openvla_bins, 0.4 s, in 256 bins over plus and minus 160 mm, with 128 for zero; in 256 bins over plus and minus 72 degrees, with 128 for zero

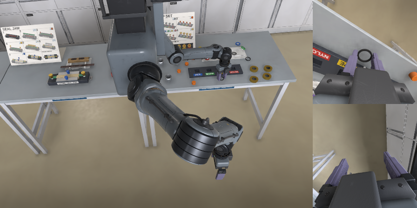R 266 272 1060, 6 64 77, 2 77 -64, 94. L 461 -190 1719, 6 63 77, -92 34 -21, 37. Base. Camera 1265, -6 -64 -77

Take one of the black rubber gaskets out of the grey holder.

128 128 128 128 128 128 255 129 137 139 128 128 128 88 128 128 128
